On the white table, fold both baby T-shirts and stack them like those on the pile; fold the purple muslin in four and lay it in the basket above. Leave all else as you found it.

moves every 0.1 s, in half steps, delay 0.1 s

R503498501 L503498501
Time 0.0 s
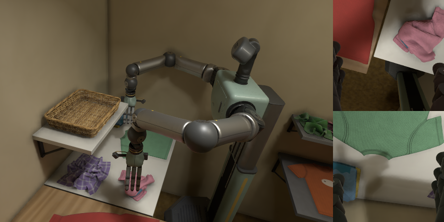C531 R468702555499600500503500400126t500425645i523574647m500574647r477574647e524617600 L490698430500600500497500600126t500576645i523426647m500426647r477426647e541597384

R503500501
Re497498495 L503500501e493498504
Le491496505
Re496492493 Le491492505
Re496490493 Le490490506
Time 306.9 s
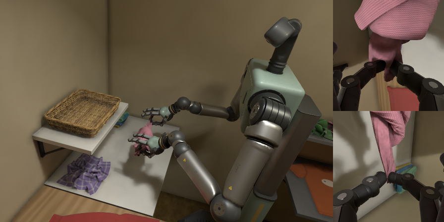C531 R505694533430571509430429510000t500489643i523578645m500506642r477578645e631676550 L495694466433567532561574471000t500511644i523423645m500493647r477422645e573659367

Re502510443
hold
hold
hold
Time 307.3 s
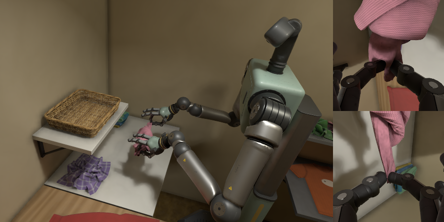C531 R505694533430571509430429510000t500489643i523578645m500506642r477578645e632678539 L495694466433567532561574471000t500511644i523423645m500493647r477422645e573659367

hold
hold
R498494501502498511500 L494492501506502510500
R497488502502494524500 L486488504511504519500
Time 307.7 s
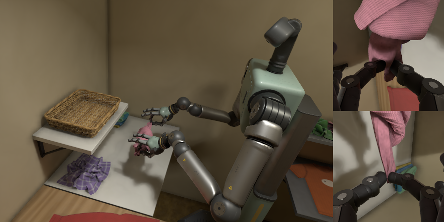C531 R505694533429570510431428510000t500489643i523578645m500506642r477578645e632678540 L495694467433567532560575471000t500511644i523423645m500493647r477422645e573659367

R497488502503492529500e541502479 L482486501511504524500
R497488502503492529500 L484486500511504524500
R496486505503492529500 L483486503511504524500e500496493
R494488506503492529500 L481486504512504525500
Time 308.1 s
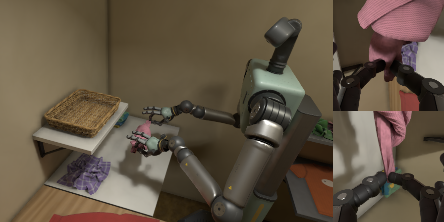C531 R503691533416554507446416505000t500489643i523578645m500506643r477578645e640679537 L490691467424552540546585476000t500510644i523423645m500493647r477422645e573657364

R492488507500494528500 L480486502512504525500
R493488504500494528500 L482488501513504523500
R495486503503492529500 L485486502513504523500m500541469
R496488505503492529500 L485486502513504523500
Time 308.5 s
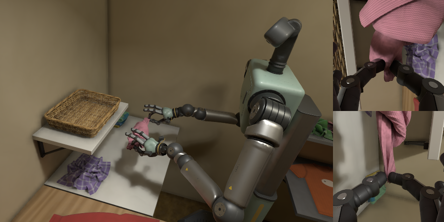C531 R501688534407536502464407502000t500489643i523578645m500506643r477578645e645678539 L486688468418534546530594484000t500510644i523423645m500492647r477422645e574657363

R498490504501492530500 L489488502513504523500
R498490504498492529500 L495490503514504524500
R498490504497494527500 L498490501516504523500
R499490503498494529500 L499490498516506523500
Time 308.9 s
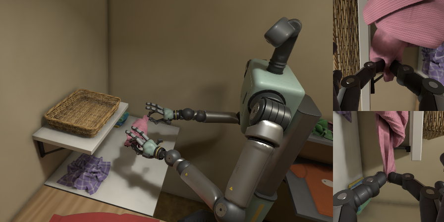C531 R500686535401515497485401500000t500489643i523578645m500506643r477578645e648677542 L483686468415515551513599493000t500510643i523423645m500492647r477422645e576659365

R498490501498492529500 L497490499514506524500
R498490501498492529500t500523487 L497490499514506524500
R498490504498492529500 L498490501516504523500
R498490504497494527500 L497490499516504523500
